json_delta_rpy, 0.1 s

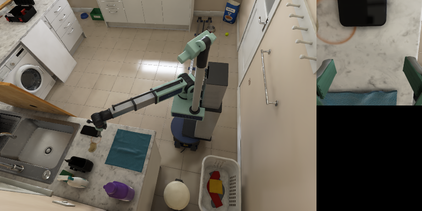R 658 499 61, 21 0 -98, -1 -100 0, 96. Base. Camera -40 925 1323, 20 -49 -85, -97 -22 -10

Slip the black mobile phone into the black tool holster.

{"arm": {"position": {"x": 14.0, "y": 1.0, "z": -4.9}}}
